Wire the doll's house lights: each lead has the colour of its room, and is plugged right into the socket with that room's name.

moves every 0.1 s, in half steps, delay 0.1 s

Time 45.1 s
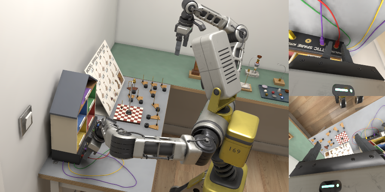C533 R562671623500600500460500408110e627647632 L464776540459591507484500401036e503696473

L557460551500500503500
L562466559501500504518
L565468562500500506500e497478557
L564468561500500506518e501472564
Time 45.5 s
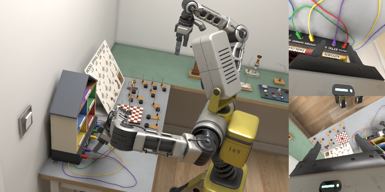C533 R562671623500600500460500408110e627647632 L476768550456590508484501401073e503692479

L564466564501500504500
L561468558501500504514
L556472552501500504500
L543478542501500504505
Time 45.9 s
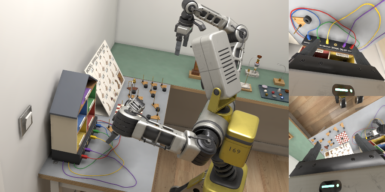C533 R562671623500600500460500408110e627647632 L490760563453588508484500401105e504687492

L528486528
L515492516
L505498506500500500500
hold
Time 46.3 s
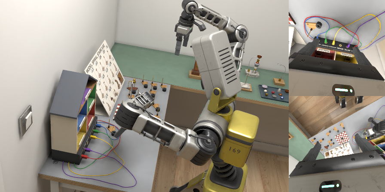C533 R562671623500600500460500408110e627647632 L498757569451587508485500401110e505685500

hold
hold
hold
hold
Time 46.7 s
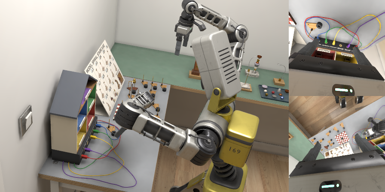C533 R562671623500600500460500408110e627647632 L498757569451587508485500401110e505685500

hold
hold
hold
hold
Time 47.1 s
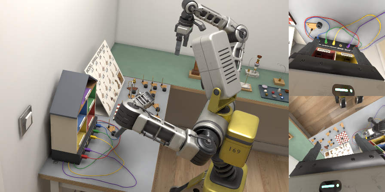C533 R562671623500600500460500408110e627647632 L498757569451587508484500401110e505685500

done
